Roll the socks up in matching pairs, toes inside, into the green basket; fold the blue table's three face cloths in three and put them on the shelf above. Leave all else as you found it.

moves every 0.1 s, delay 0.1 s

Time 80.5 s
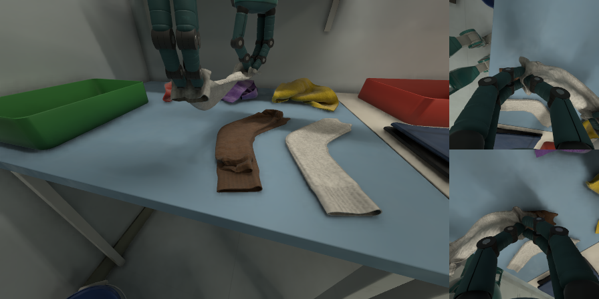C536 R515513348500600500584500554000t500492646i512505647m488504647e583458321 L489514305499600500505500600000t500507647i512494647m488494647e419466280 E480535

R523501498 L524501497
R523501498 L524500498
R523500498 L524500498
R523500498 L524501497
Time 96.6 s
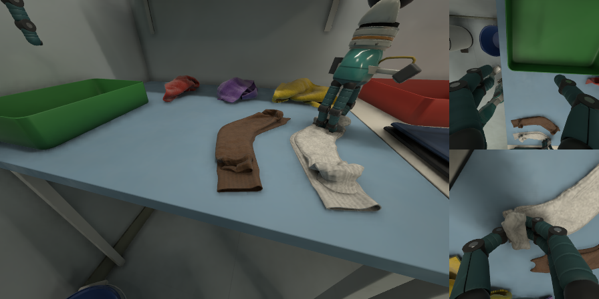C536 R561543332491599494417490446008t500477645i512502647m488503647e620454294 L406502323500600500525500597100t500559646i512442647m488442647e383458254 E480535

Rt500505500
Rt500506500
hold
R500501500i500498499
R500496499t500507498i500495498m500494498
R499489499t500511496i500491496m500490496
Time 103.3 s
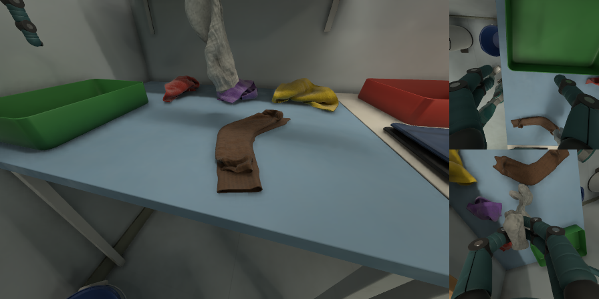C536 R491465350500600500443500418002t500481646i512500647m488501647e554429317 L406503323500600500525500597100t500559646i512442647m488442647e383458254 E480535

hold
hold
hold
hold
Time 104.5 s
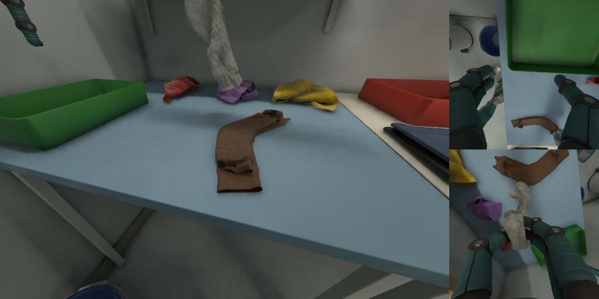C536 R491465350500600500443500418002t500481646i512500647m488501647e554429317 L406503323500600500525500597100t500559646i512442647m488442647e383458254 E480535

hold
hold
hold
hold
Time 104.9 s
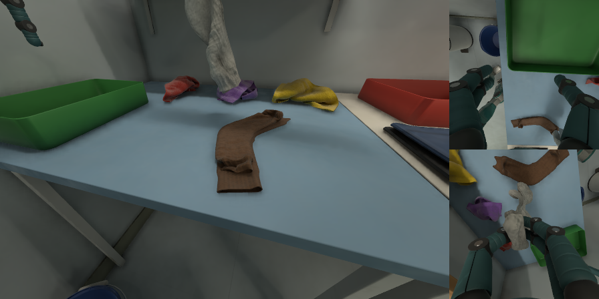C536 R491465350500600500443500418002t500481646i512500647m488501647e554429317 L406503323500600500525500597100t500559646i512442647m488442647e383458254 E480535

hold
hold
hold
hold
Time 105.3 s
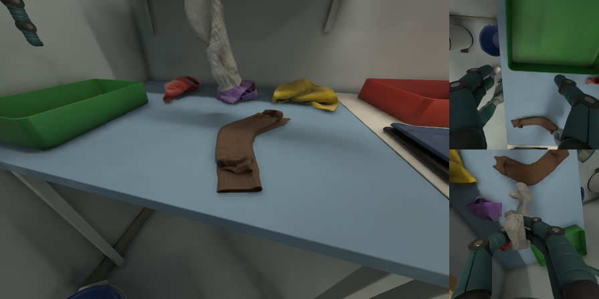C536 R491465350500600500443500418002t500481646i512500647m488501647e554429317 L406503323500600500525500597100t500559646i512442647m488442647e383458254 E480535

hold
hold
R501502504500499500500
R502506508
R503511512500499500500
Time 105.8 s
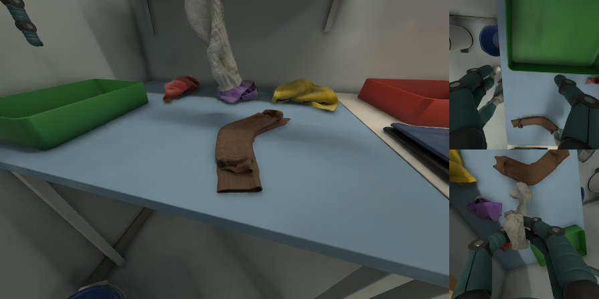C536 R491466351500600500443500418002t500481646i512500647m488501647e554429317 L406503323500600500525500597100t500559646i512442647m488442647e383458254 E480535

R503514515500498500500
R503518516500498500500
R502520514500498500500
R500521509500497500500
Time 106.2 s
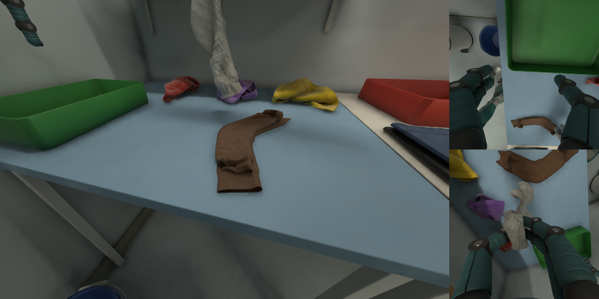C536 R492473357500600500445500416002t500481646i512500647m488501647e553434319 L406503323500600500525500597100t500559646i512442647m488442647e383458254 E480535

R498522505501497500500
R495522499501497500500
R493521495500498500500
R491520491500498501500
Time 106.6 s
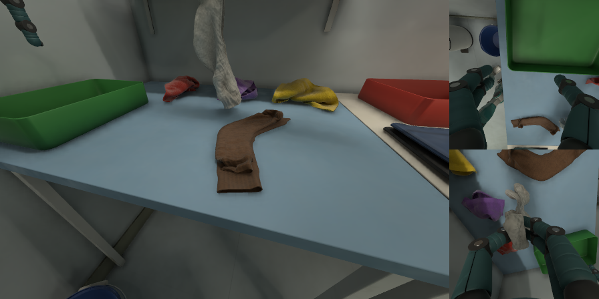C536 R491482359500600500449500414002t500481646i512500647m488501647e553438321 L406503323500600500525500597100t500559646i512442647m488442647e383458254 E480535

R490519489500498501500
R490518489500498500500
R490518488
R489517488500498500500
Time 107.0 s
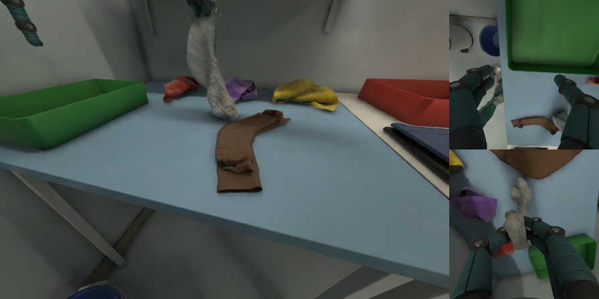C536 R487491354500600500451500413002t500481646i512500647m488501647e553441322 L406503323500600500525500597100t500559646i512442647m488442647e383459254 E480535

R489517488
R489517487499498500500
R489517487
R488517487500498501500
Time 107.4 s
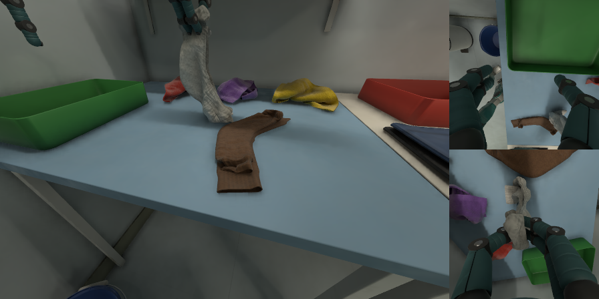C536 R482498349500600500453500412002t500482646i512500647m488501647e551444323 L406503323500600500525500597100t500559646i512442647m488442647e383458254 E480535

R489516487
R489516487500498500500
R488516487
R488516487500498500500
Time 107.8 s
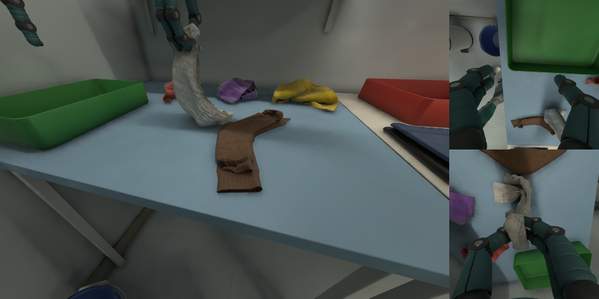C536 R478504344500600500455500411002t500482646i512500647m488501647e549447323 L406503323500600500525500597100t500559646i512442647m488442647e383458254 E480535

R488516488e491504500
R488517487500498500500e490505500
R488516487e490507500
R488516487500498501500e490507500
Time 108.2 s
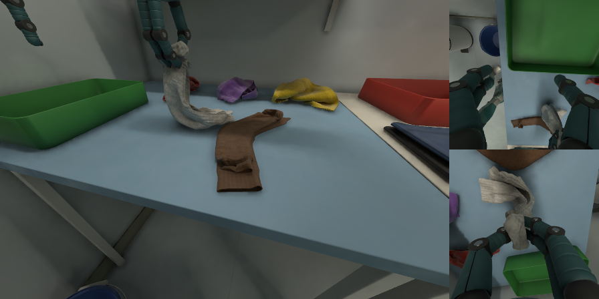C535 R474507338500600500456500410002t500482646i512500647m488500647e547444322 L408498324500600500526500596100t500559646i512442647m488442647e384454255 E480535

R488516487500498501500
R488516487500498500500
R488515487500498500500
R488515487
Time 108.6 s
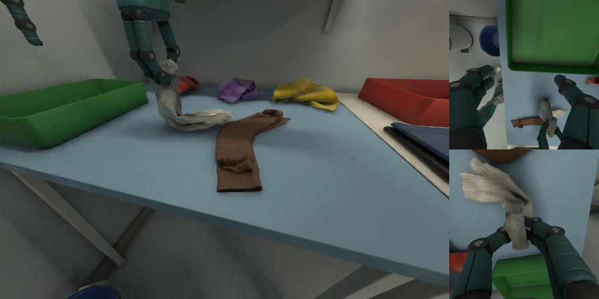C536 R466519332500600500460500409002t500482646i512500647m488500647e539453323 L406503323500600500525500597100t500559646i512442647m488442647e383458254 E480535

R488515486500498500500
R487514485
R487514485500498500500
R487514485
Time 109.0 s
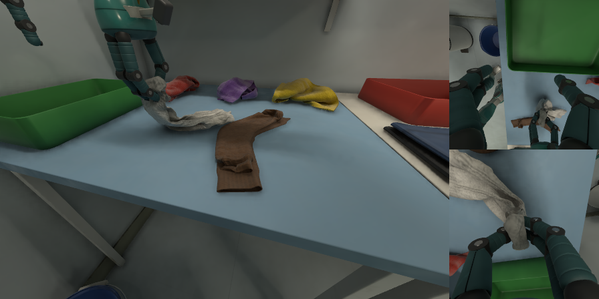C536 R462525326500600500461500408002t500482646i512500647m488500647e535455322 L406502323500600500525500597100t500559646i512442647m488442647e383458254 E480535

R487513485500499500500
R487513485500498501500
R487513485
R488512484500499500500
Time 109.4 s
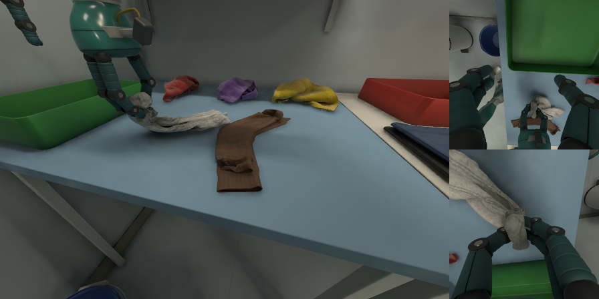C536 R455532319500600500464500407002t500482646i512500647m488500647e528460320 L406502323500600500525500597100t500559646i512442647m488442647e383458254 E480535

R487511484500499500500
R487511485500498500500
R489509487
R492507490500499500500
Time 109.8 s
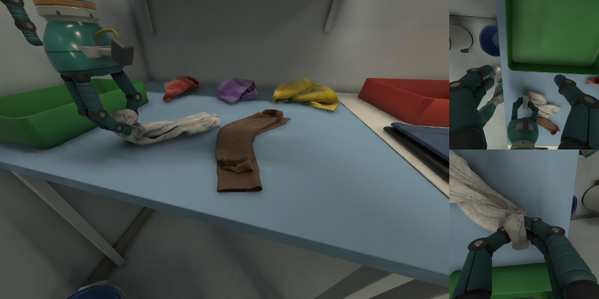C536 R450536312500600500466500406002t500482646i512500647m488500647e522462318 L406502323500600500525500597100t500559646i512442647m488442647e383458254 E480535

R495505493
R497502496
hold
hold
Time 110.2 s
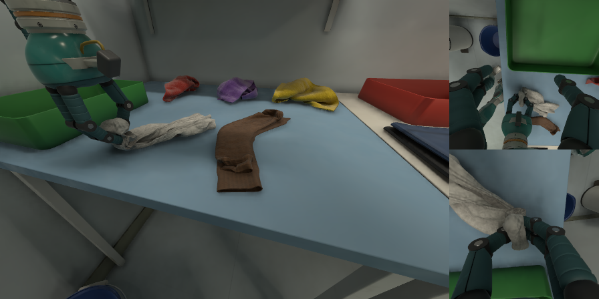C536 R448538310500600500466500406002t500482646i512500647m488500647e520463317 L406502323500600500525500597100t500559646i512442647m488442647e383458254 E480535

hold
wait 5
R500501500499502500500
R500502500498505501500
R500503501497509502500
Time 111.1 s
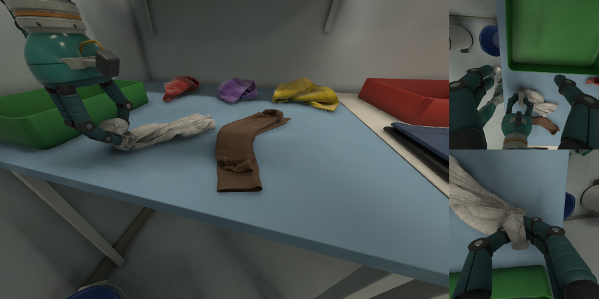C536 R448538310500600499463499407002t500482646i512500647m488500647e521464317 L406503323500600500525500597100t500559646i512442647m488442647e383458254 E480535

R500503501496511502500
R500503501495512503500
R501503502494512504500
R501502502493511504500
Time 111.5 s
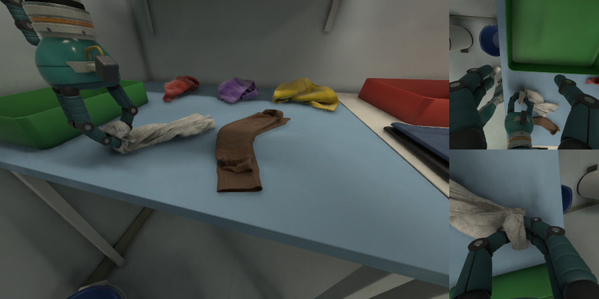C536 R448540310494600492447490416002t500482646i512500647m488501647e524466318 L406502323500600500525500597100t500559646i512442647m488442647e383458254 E480535

R501502502492510505500
R502501503491508507500
R503501503490506508500
R503500504490505508500
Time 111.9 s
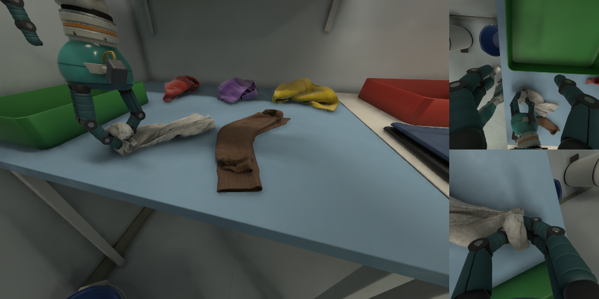C536 R448540311483597480439474425002t500482646i512501647m488501647e531470321 L406502323500600500525500597100t500559646i512442647m488442647e383458254 E480535

R503500503490505508500
R502500503490504509500
R503500504490504509500
R504500504490504509500
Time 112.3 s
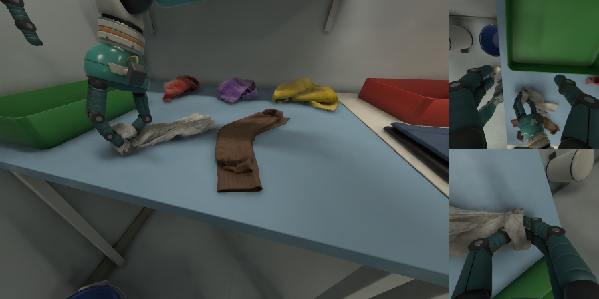C536 R449540312470590468439456434002t500482645i512501647m488502647e540476323 L406502323500600500525500597100t500559646i512442647m488442647e383458254 E480535

R503500504490503509500
R503501504490503509500
R503501504490502510500
R504501504490501510500
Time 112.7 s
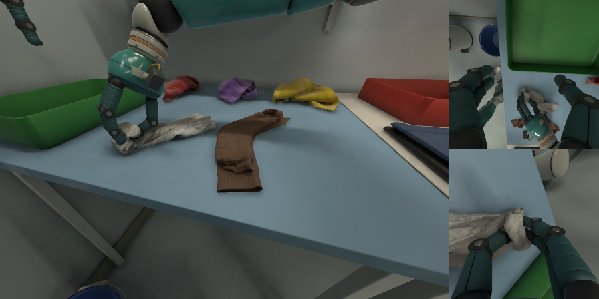C536 R450539314456579457444438445001t500483645i512501647m488502647e548484323 L406503323500600500525500597100t500559646i512442647m488442647e383458254 E480535

R504501504490501510500
R504501503490500510500
R504501503491500509500
R504501503491499509500
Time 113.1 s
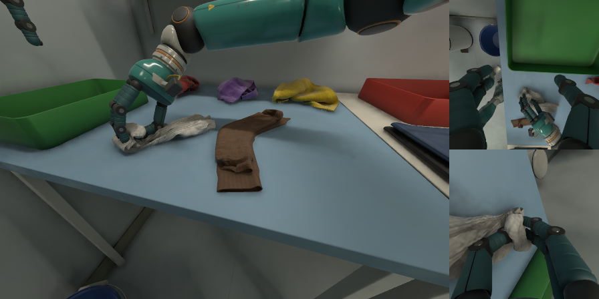C536 R452539315447566447452425454001t500483645i512501647m488502647e552490321 L406502323500600500525500597100t500559646i512442647m488442647e383458254 E480535

R503501503492499508500
R502501502494499506500
R501500501496499505500
hold
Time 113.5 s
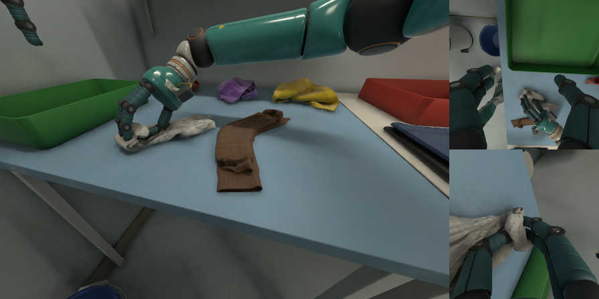C536 R453539316441554440461416462001t500483645i512501647m488502647e554496319 L406502323500600500525500597100t500559646i512442647m488442647e383458254 E480535

hold
R500501500
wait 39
R500499500t500511496i500490495m500489495
R499498499t500503498i500502498m500501498
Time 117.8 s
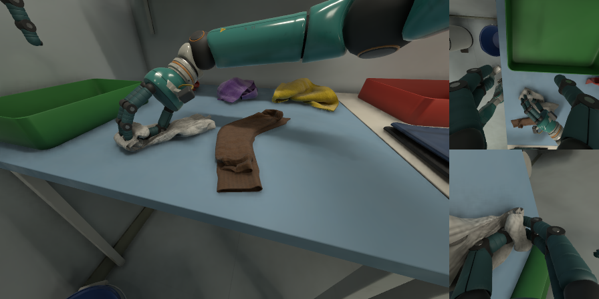C536 R453539316440553440462415462001t500484645i512501647m488502648e554497319 L406502323500600500525500597100t500559646i512442647m488442647e383458254 E480535

R499498499t500492500i500519499m500518499
R499498499t500485501i500522499m500526499
R499498499t500484501i500526500m500526499
R499498499t500487501i500516500m500515500
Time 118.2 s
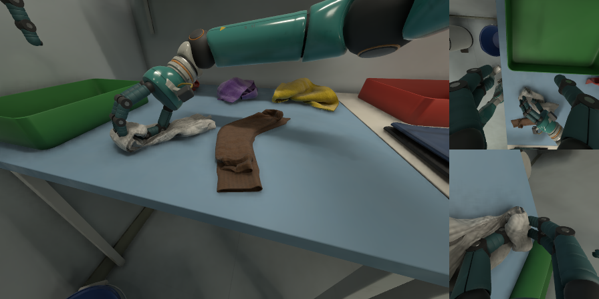C536 R452538316440553440463415462021t500477645i512515646m488516647e554497319 L406502323500600500525500597100t500559646i512442647m488442647e383458254 E480535

R500499499t500489500i500508500m500506500
R500499500
R500499500t500492501
R499499500t500493501
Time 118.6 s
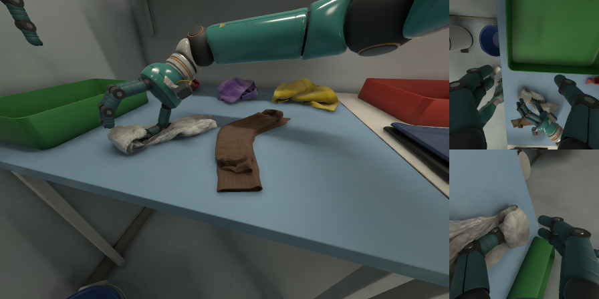C536 R452537315440553440463415462045t500469645i512530647m488530647e554496319 L406502323500600500525500597100t500559646i512442647m488442647e383458254 E480535

R499499499
Rt500495501
R500499499
R500499500t500497501
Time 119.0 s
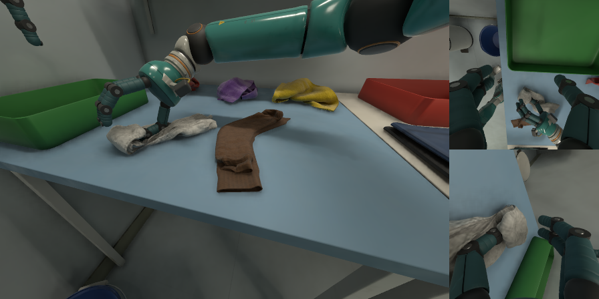C536 R452536315440553440463415462048t500465645i512530647m488530647e554496319 L406502323500600500525500597100t500559646i512442647m488442647e383458254 E480535

R501499501t500499501
R503499503501500499500
R506499507502500497500t500501500
R509498509504500496500
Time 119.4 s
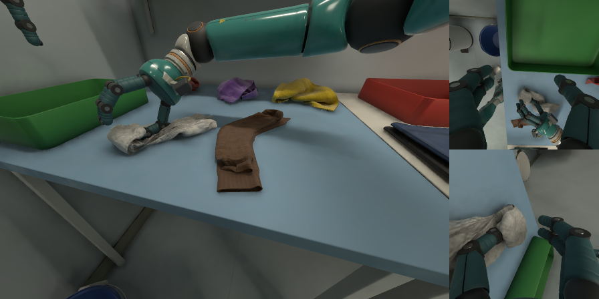C536 R452536316441554440462416462049t500465646i512530647m488530647e554495320 L406503323500600500525500597100t500559646i512442647m488442647e383458254 E480535

R510497510506500495500t500502500
R509496509507500493500t500502500
R508496509508500492500t500503500
R508496508509500491500
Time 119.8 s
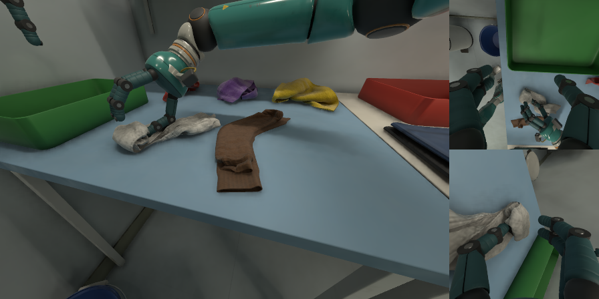C536 R457534320446565446454424454046t500467646i512530647m488530647e556488322 L406502323500600500525500597100t500559646i512442647m488442647e383458254 E480535

R506495506509500491500
R504494505510500490500
R503493504510500490500
R503491503510500490500
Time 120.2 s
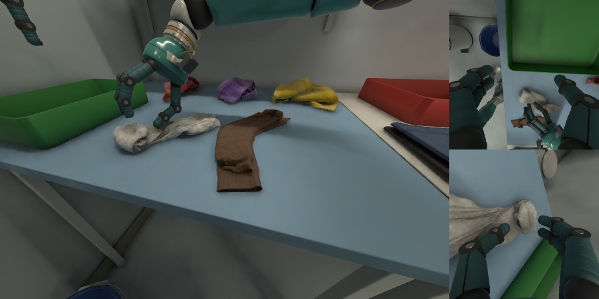C536 R459533323456579456445438444045t500468646i512530647m488530647e555479324 L406502323500600500525500597100t500559646i512442647m488442647e383458254 E480535

R503491503509500491500
R502490502509500491500
R501490501509500491500
R500490500508500492500
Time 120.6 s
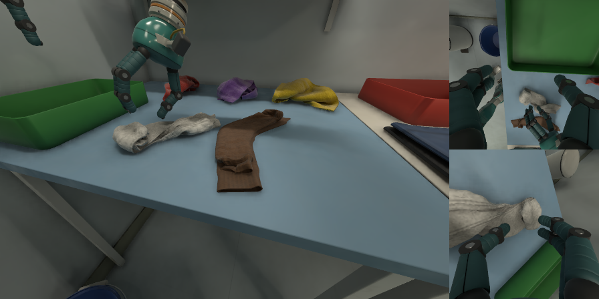C536 R461529324466588466438453438045t500468646i512530647m488530647e552472325 L406502323500600500525500597100t500559646i512442647m488442647e383458254 E480535

R500493500506500494500
R500495500504500496500
R500497500502500498500
hold
